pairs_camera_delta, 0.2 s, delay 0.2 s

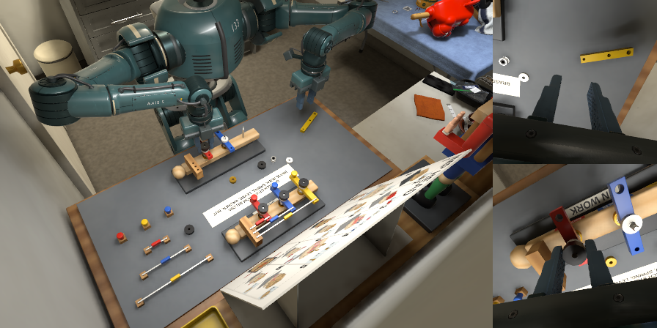R -124 -53 944, -2 60 80, 92 -30 24, 26. L 184 -194 993, -1 60 80, 82 -45 35, 34. Base. Camera 1699, 2 -59 -80

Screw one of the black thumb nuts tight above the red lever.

R: position x=+0 y=+0 z=+0 rotation rx=-1.2 ry=+32.2 rz=+43.8 grip=-26 | L: position x=+0 y=+0 z=+0 | base forward=+0 left=+0 turn_left=+0.0
